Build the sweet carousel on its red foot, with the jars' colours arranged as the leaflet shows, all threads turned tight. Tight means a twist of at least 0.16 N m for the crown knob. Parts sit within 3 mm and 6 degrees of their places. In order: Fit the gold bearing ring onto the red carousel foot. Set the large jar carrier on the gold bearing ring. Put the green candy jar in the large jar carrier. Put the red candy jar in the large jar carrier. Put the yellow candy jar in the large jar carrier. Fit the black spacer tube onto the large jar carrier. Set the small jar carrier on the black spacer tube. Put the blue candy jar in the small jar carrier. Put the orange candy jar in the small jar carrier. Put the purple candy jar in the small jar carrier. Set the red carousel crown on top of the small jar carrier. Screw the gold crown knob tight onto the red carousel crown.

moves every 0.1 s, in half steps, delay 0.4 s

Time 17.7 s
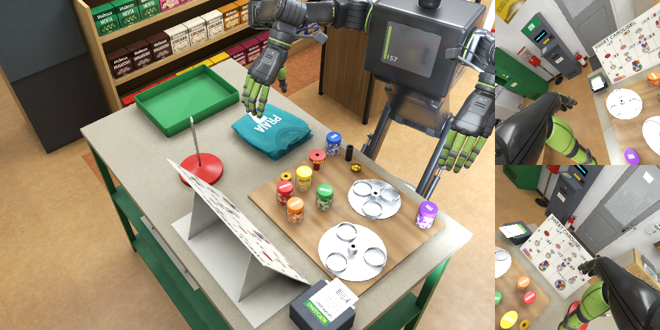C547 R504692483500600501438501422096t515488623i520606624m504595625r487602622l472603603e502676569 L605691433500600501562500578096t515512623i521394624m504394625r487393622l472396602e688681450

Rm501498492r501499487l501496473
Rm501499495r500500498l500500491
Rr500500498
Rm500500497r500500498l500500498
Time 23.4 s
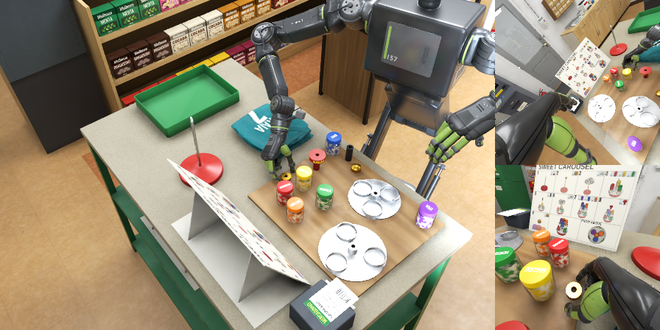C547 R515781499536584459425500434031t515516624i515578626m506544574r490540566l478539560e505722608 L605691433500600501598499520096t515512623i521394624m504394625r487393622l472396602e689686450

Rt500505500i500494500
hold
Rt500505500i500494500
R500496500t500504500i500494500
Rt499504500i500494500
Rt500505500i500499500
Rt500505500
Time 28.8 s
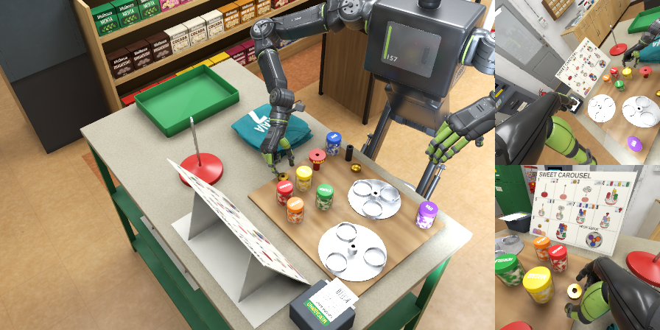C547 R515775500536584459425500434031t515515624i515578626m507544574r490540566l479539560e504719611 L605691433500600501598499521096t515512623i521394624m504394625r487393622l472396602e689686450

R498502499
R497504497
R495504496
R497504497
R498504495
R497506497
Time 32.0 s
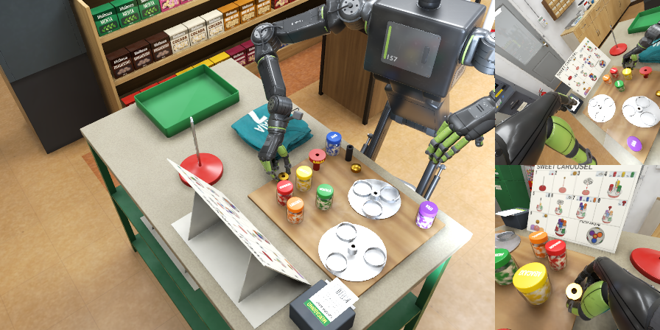C547 R513781498536584459425500434018t515524625i515569625m507544574r490540566l479539560e505722608 L605691433500600501598499521096t515512623i521394624m504394625r487393622l472396602e689686450

Rt501515496m500500497r500500497l501501497
Rm500500497r500500497
Rm500500497r500500497l500500498
Rm500500497r500500497l500500498
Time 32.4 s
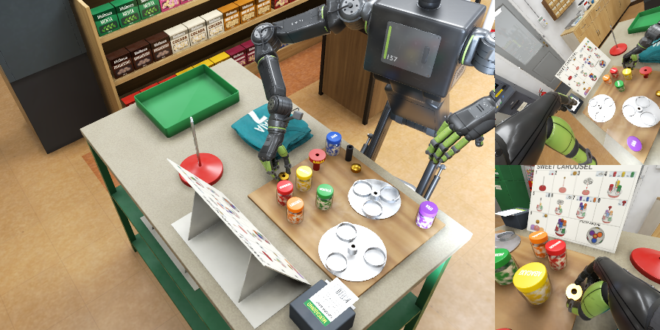C547 R513781498536584459425500434017t515523625i515566625m507544572r490540564l479539557e505722608 L605691433500600501598499521096t515512623i521394624m504394625r487393622l472396602e689686450

hold
Rm500500497r500501497l500501498
hold
R501496503m500500497l500501498
R501486503
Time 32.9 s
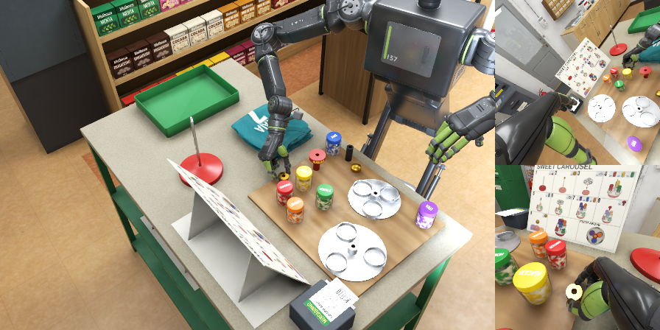C547 R513781498536584459425500434017t515524624i515566625m507544567r490540559l479540553e505722608 L605691433500600501598499521096t515512623i521394624m504394625r487393622l472396602e689686450

R499468504m500501498r500501499l500501499
R488446508500504500500
R475430516500506500500
R457430528500510500500r499502499
R441436537500516500500
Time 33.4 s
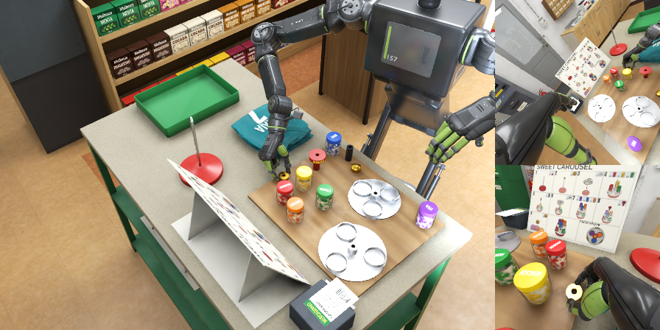C547 R513779498536584459425500434017t515524624i515566625m507544563r490541557l478541551e505721609 L605691433500600501598499521096t515512623i521394624m504394625r487393622l472396602e689686450

R430438541500518500500
R428440543498518499500
R428440543498518499500
R430442541500518500500
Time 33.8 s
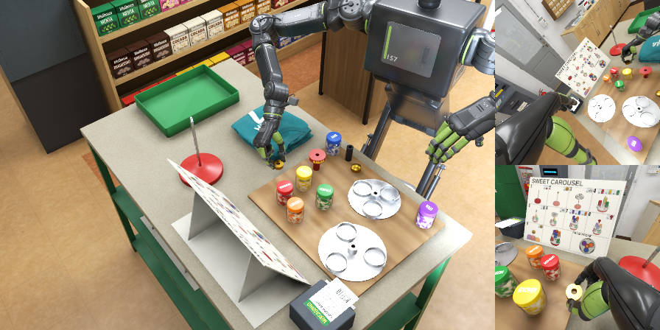C547 R505765502533584457421500439017t515524624i515566625m507545563r490542556l478542551e503712615 L605691433500600501598499520096t515512623i521394624m504394625r487393622l472396602e689686450

R430442541500518500500
R428440543500518500500
R428440541500518500500
R430442541500518500500
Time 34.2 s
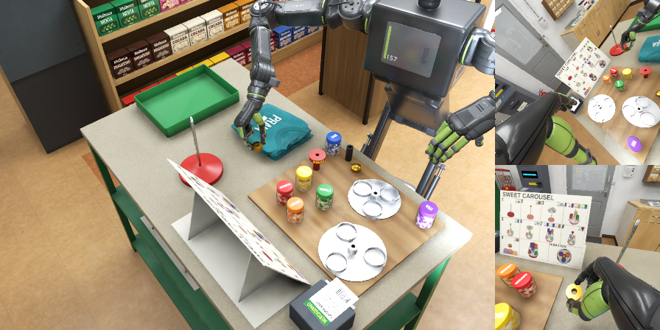C547 R489752511527584452413500451017t515524624i515566625m507545563r490543556l478542551e504703624 L605691433500600501598499521096t515512623i521394624m504394625r487393622l472396602e689686450

R430442541500518500500
R428440541500518500500
R426440531500520500500
R426444518502520501500
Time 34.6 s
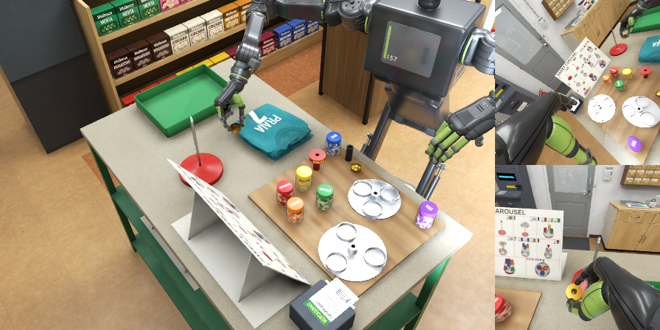C547 R472740520520584449407500463017t515524624i515566625m507545563r490543556l478542551e506698629 L605691433500600501598499521096t515512623i521394624m504394625r487393622l472396602e689686450

R435454492499520502500
R445464470499518502500e476508441
R464478467500512500500e480506447
R482488476500508500500e488502465
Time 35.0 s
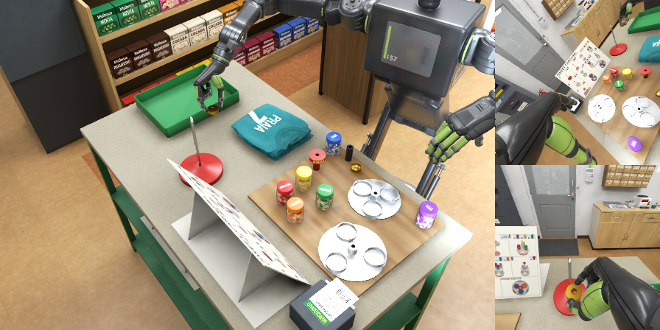C547 R455728527513584447403501477017t515524624i515566625m507545563r490543556l478542551e505697627 L605691433500600501598499521096t515512623i521394624m504394625r487393622l472396602e689686450

R495494490
hold
hold
R502498501
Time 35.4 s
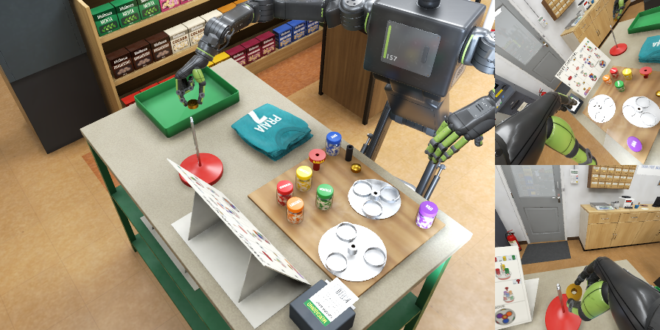C547 R444722522507584446401501488017t515524624i515566625m507545563r490543556l478542551e501698617 L605691433501600501598499521096t515512623i521394624m504394625r487393622l472396602e689686450

hold
hold
hold
hold
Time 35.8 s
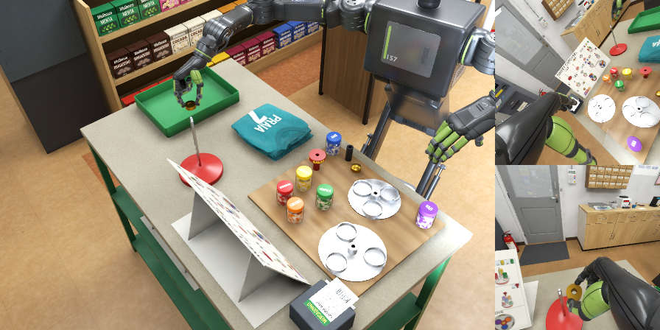C547 R444721521506584446401500489017t515524624i515566625m507545563r490543556l478542551e501698617 L605691434500600501598499521096t515512623i521394624m504394625r487393622l472396602e689686450

R503498499
R503498497499500502500
R505498493
R503496493
R504496491499500502500
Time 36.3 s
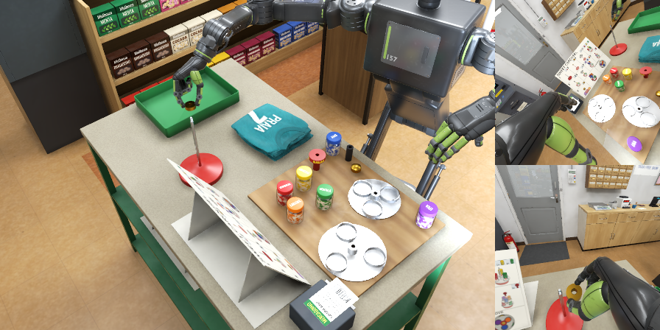C547 R444721521506584446401500489017t515524624i515566625m507545563r490543556l478542551e501698616 L605691433500600501598499520096t515512623i521394624m504394625r487393622l472396602e689686450

R504498491
R504498491499500502500
R504496491
R504496491499500502500
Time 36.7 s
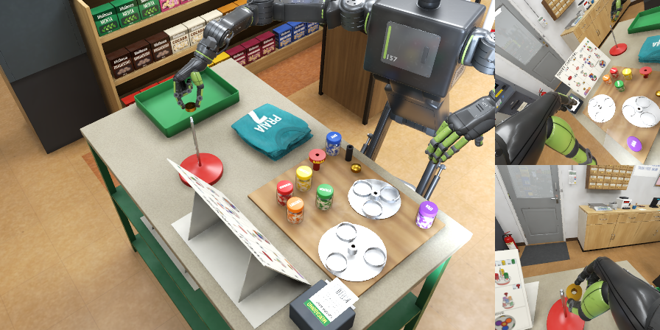C547 R444721519505584446401499489017t515524624i515566625m507545563r490543556l478542551e501698615 L605691433500600501598499521096t515512623i521394624m504394625r487393622l472396602e689686450

R504498491
R504498491499500502500
R504498491
R504498491499500502500
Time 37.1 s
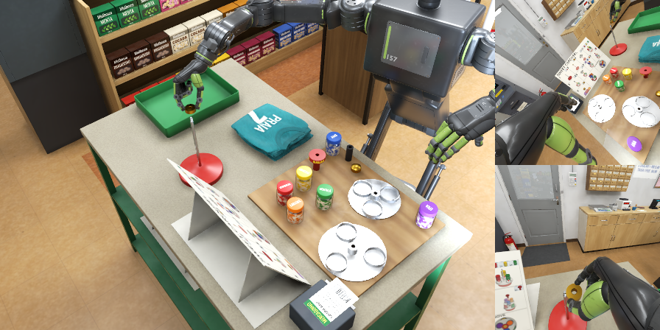C547 R444721517505583445401498489017t515524624i515566625m507545563r490543556l478542551e500699614 L605691433500600501598499521096t515512623i521394624m504394625r487393622l472396602e689686450

R504496491
R504498491499500502500
R503500493499500504500
R503502493
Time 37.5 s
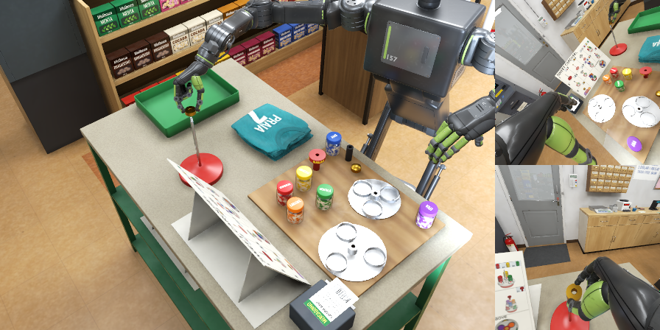C547 R444722514504583445401497489017t515524624i515566625m507545563r490543556l478542551e500699612 L605691433500600501598499521096t515512623i521394624m504394625r487393622l472396602e689686450

R503504497
R502506501
R502508501
R502508501
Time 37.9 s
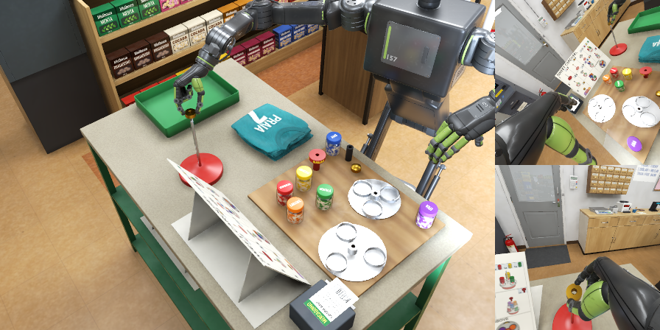C547 R445722512502583444401495489017t515524624i515566625m507545563r490543556l478542551e500700611 L605691433500600501598499521096t515512623i521394624m504394625r487393622l472396602e689686450

R502506501
R502504501
hold
hold
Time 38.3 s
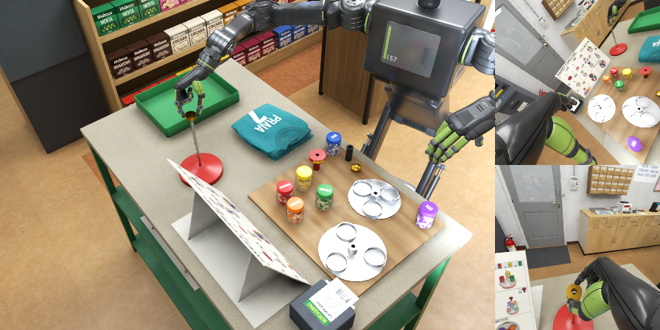C547 R445724512502583444401495489017t515524624i515566625m507545563r490543556l478542551e500701611 L605691433500600501598499521096t515512623i521394624m504394625r487393622l472396602e689686450

hold
hold
R503496503
hold
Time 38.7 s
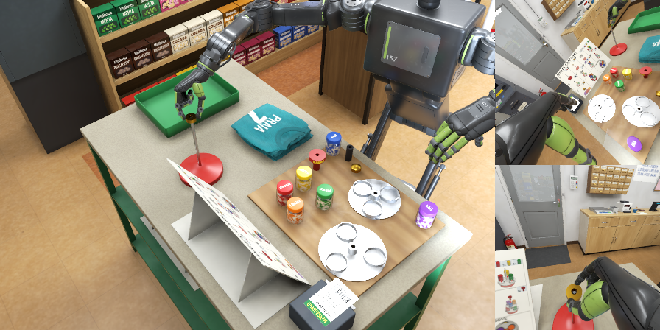C547 R445726512502583444401495489017t515524624i515566625m507545563r490543556l478542551e500701611 L605691433500600501598499521096t515512623i521394624m504394625r487393622l472396602e689686450

R503496503
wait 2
R502498501
R502506501
R502514501
R502522501
R502528501
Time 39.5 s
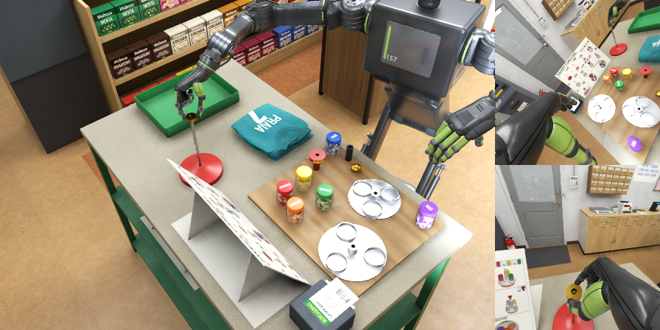C547 R445725512502583444401495489017t515524624i515566625m507545563r490543556l478542551e500701611 L605691433500600501598499521096t515512623i521394624m504394625r487393622l472396602e689686450

R502542501
R501558503
R502566501
R502568501
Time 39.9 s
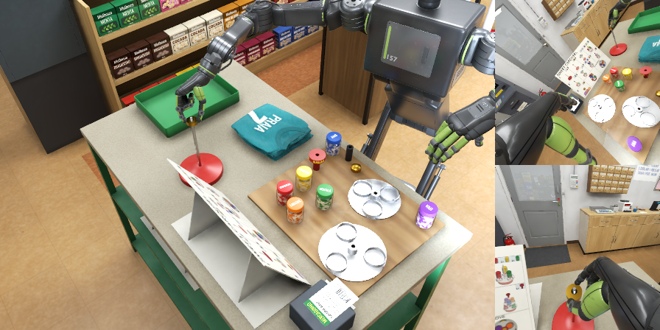C547 R445731512502583444401495489017t515524624i515566625m507545563r490543556l478542551e500702611 L605691433500600501598499521096t515512623i521394624m504394625r487393622l472396602e689686450

R502568501
R504570501
R504570501
R502568501
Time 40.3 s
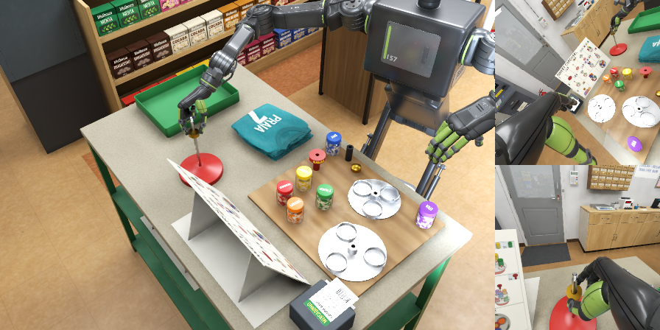C547 R445745512502583444401495489017t515524624i515566625m507545563r490543556l478542551e501706612 L605691433500600501598499521096t515512623i521394624m504394625r487393622l472396602e689686450

R500568500
R502566501
R502552501
R502536501
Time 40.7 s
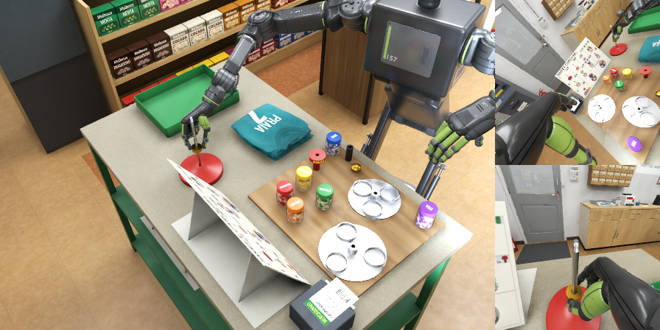C547 R445761512502583444401495489017t515524624i515566625m507545563r490543556l478542551e502712610 L605691433500600501598499521096t515512623i521394624m504394625r487393622l472396602e689686450

R501522503
R502516501t501511498i502490498
R502508501t500504499i500496499
R502502501t500499500i500501500
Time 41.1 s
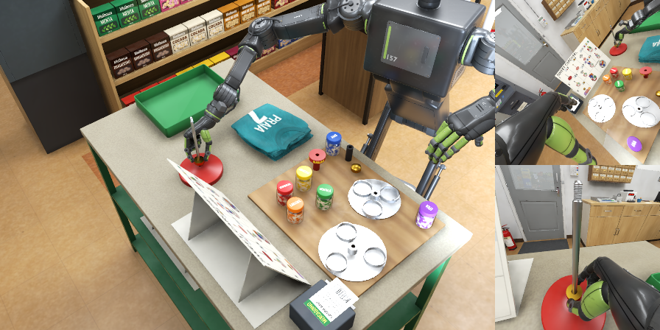C547 R445773512502583444401495489017t515523624i515566625m507545563r490543556l478542551e503717608 L605691433500600501598499521096t515512623i521394624m504394625r487393622l472396602e689686450

Rt500497500i500503500
Rt500495500i500505500
Rt500491500i500510500m500499505r500498504l501498502
Rt500495500i500508500m500498507r500499504l501498505
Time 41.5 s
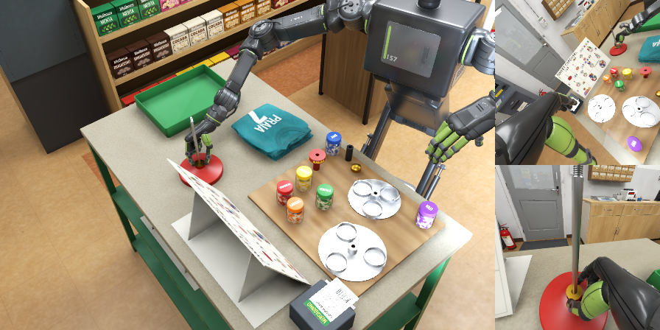C547 R445776512502583444401495489018t515523624i515567626m507545563r490543556l478542551e503718607 L605691433500600501598499521096t515512623i521394624m504394625r487393622l472396602e689686450

Rt500498500m499499509r500498507l500499504
Rm499500506l500499503
R501494509m499501504r500500503l500500502
R499488519r500500502
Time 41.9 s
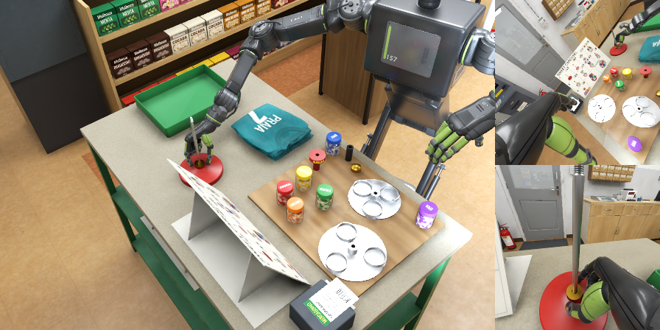C547 R445776512502583444401495489030t515515624i515576626m507543567r490541559l479540553e503718607 L605691433500600501598499521096t515512623i521394624m504394625r487393622l472396602e689686450

R501476537m500500502r500500502l501500502
R505464558500498500500r500500502
R528462560500492500500t500503500i500497500r500500502l501500502
R564468544500486500500t501507499i501492499m500500498r500500499l500500501
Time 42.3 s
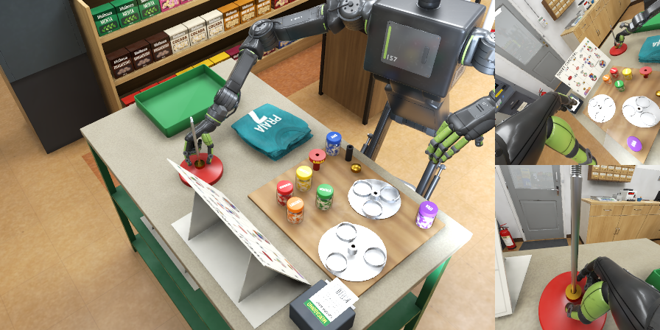C547 R445775514502583444401495489030t515516624i515578626m506544573r490541563l478540557e503717609 L605691433500600501598499521096t515512623i521394624m504394625r487393622l472396602e689686450

R586478510501480498500t500502500i500497500m500501500r500499501l500500501
R591484475501478498500t501507499i501492499m500500499r500500499l500500499
R588486446501478498500t500498501i500502500m500500501r500500501l500500501
R583484431501478498500
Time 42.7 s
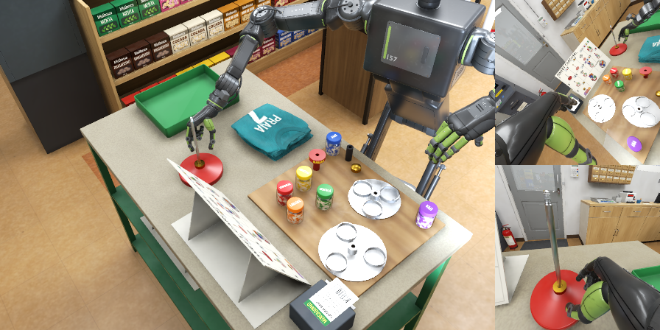C547 R451768525505583444401495484026t515519624i515575625m506543574r490541565l479539559e505709622 L605691434500600501598499520096t515512623i521394624m504394625r487393622l472396602e689686450

R575484428500478500500e488516459
R576482427500478500500e488514454
R575482428501478498500
R575484428503480499500
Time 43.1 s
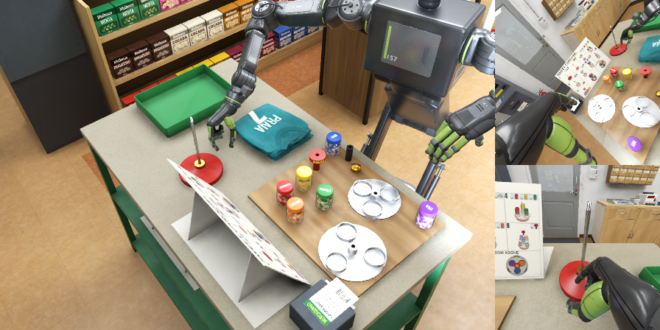C547 R468766517513583446405496470022t515521624i516572625m506543573r490540565l478539559e505708623 L605691433500600501598499521096t515512623i521394624m504394625r487393622l472396602e689686450

R576484427502480501500
R576482427500478500500
R575482428500478500500
R575484428500480500500
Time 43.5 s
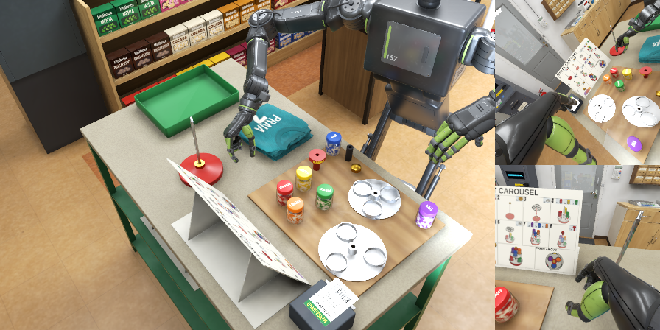C547 R485762501523584450411497455025t515519625i515574625m506543574r490540566l478539560e503712614 L605691433500600501598499521096t515512623i521394624m504394625r487393622l472396602e689686450

R575484428501480498500
R575484428501480498500
R575482428500480500500
R573482430500480500500
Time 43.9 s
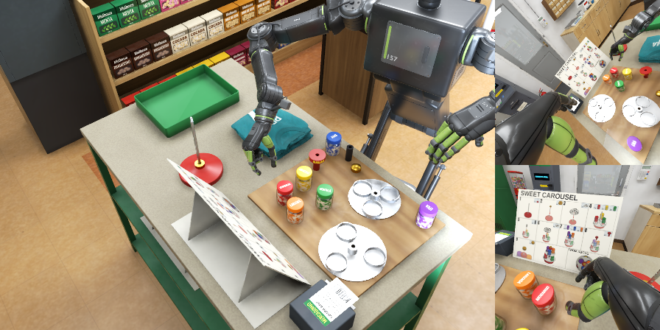C547 R504759483531584455420497439025t515519625i515574625m506543574r490540566l478539560e502717596 L605691433500600501598499521096t515512623i521394624m504394625r487393622l472396602e689686450

R575482428500478500500
R575484428500480500500
R575484428500480500500
R575482428501480498500
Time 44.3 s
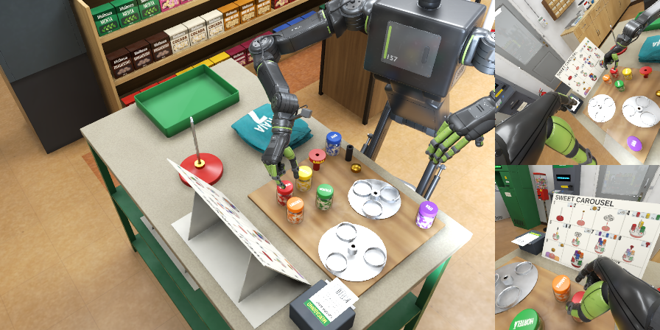C547 R520756467538584461431498428025t515519625i515574625m506543574r490540566l478539560e504719579 L605691433500600501598499521096t515512623i521394624m504394625r487393622l472396602e689686450

R575482428501480498500
R573486428500480500500
R572500431500480500500
R568524436500482500500
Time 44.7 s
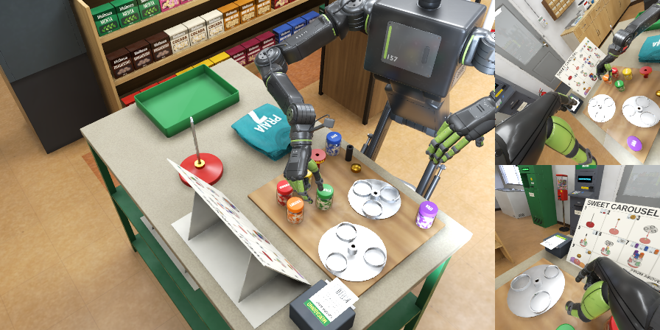C547 R535753453544584468442499419025t515519625i515574625m506543574r490540566l478539560e507719565 L605691433500600501598499521096t515512623i521394624m504394625r487393622l472396602e689686450

R552548449498486499500
R531570469498492499500
R513570488500496500500
R504550500
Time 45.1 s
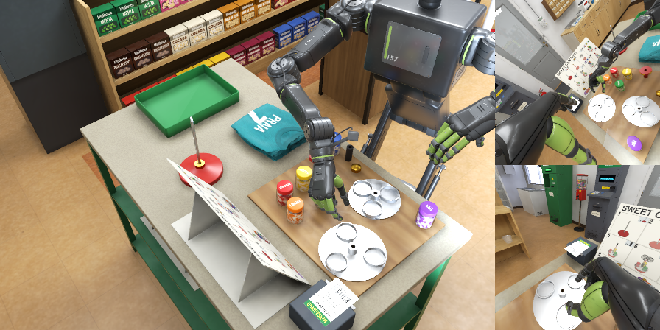C547 R553754435549584477457501410025t515519625i515574625m506543574r490540566l478539560e520717543 L606691433500600501598499521096t515512623i521394624m504394625r487393622l472396602e689686450

R499526504
hold
hold
R501498503
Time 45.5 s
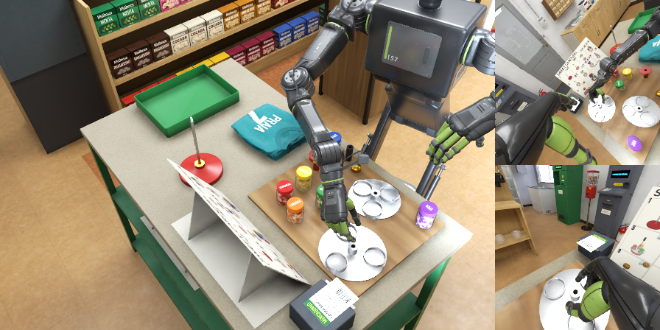C547 R558766430550584480461501408025t515519625i515574625m506543574r490540566l478539560e527721538 L606691433500600501598499521096t515512623i521394624m504394625r487393622l472396602e689686450

hold
R499502497
R494506487
R494516483
R497528486
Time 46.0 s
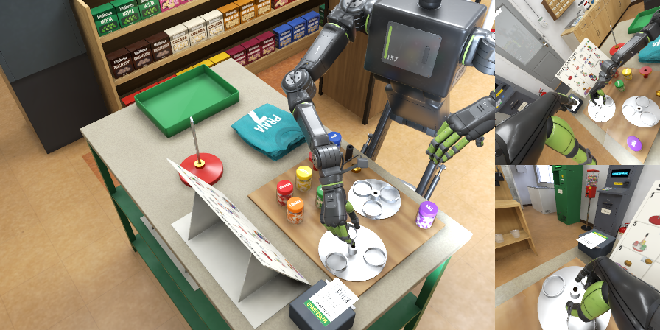C547 R558769430550584479461501408025t515519625i515574625m506543574r490540566l478539560e528722538 L606691433500600501598499520096t515512623i521394624m504394625r487393622l472396602e689686450

R498532493t500506500i500496500
R498528499
R499520504t500506500
Rt500505500i500496500
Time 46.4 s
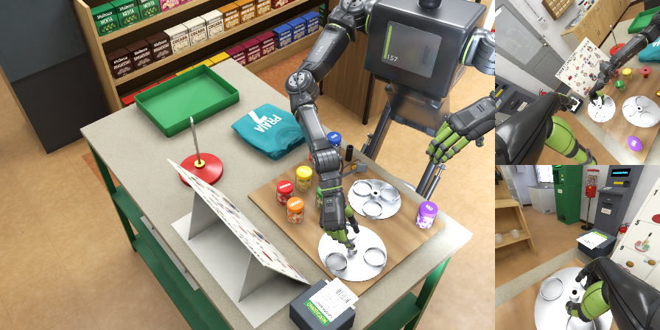C547 R557771427550584479461501408025t515519625i515574625m506543574r490540566l478539560e531723536 L606691433500600501598499521096t515512623i521394624m504394625r487393622l472396602e689686450

Rt500505500
Rt500505500i500496500
Rt500500499i500496500
Rt500499499i499496500
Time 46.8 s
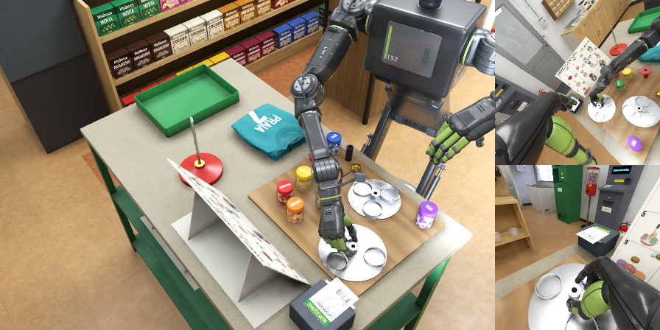C547 R557778426550584479461501408017t515525625i516571625m506543574r490540566l478539560e534725534 L606691433500600501598499521096t515512623i521394624m504394625r487393622l472396602e689686450

Ri499499500
Rt500510498i500494498m500500499r500500499l501500499
Rt501518496i502486496m500500497r500500497l501500497
Rt502523493i503481493
